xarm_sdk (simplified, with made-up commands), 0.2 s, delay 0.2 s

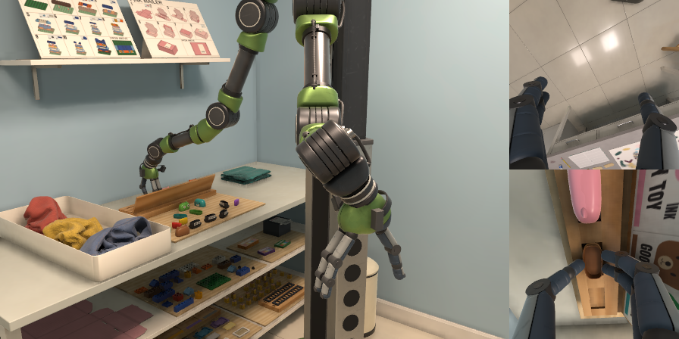R 438 -609 57, 0 0 -100, -55 83 0, 24, tips 0 -22 145, 12 19 146, -12 18 147. L 253 740 271, 0 0 -100, -100 0 0, 126, tips 0 75 145, 12 -74 147, -12 -74 147. Base. Camera 662 1355 632, -33 -92 -23, -94 34 -1
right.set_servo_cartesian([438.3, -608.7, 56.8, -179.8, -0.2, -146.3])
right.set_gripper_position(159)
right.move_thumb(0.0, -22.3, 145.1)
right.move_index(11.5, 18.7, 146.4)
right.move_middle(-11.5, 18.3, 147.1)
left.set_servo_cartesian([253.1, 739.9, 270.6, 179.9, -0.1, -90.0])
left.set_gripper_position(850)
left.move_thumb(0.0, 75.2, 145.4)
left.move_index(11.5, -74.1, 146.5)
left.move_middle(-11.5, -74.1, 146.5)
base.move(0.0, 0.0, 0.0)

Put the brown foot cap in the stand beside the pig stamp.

right.set_servo_cartesian([438.3, -608.6, 64.3, -179.9, -0.1, -146.3])
right.set_gripper_position(214)
right.move_thumb(0.0, -27.1, 145.3)
right.move_index(11.5, 23.2, 146.6)
right.move_middle(-11.5, 22.9, 147.3)
base.move(0.0, 0.1, 0.0)
